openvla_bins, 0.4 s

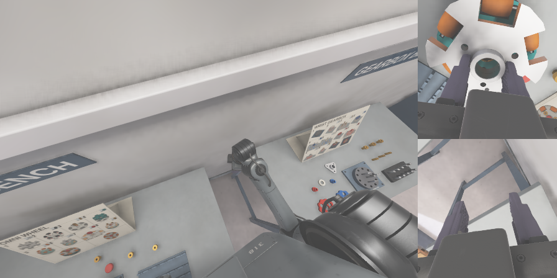R 129 130 701, 0 42 91, 7 -90 42, 56. L -481 728 581, -1 42 91, -77 -58 26, 44. Base. Camera 1807, 0 -42 -91

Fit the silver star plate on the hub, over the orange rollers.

128 128 128 128 128 128 153 128 129 130 128 128 128 81 128 128 128
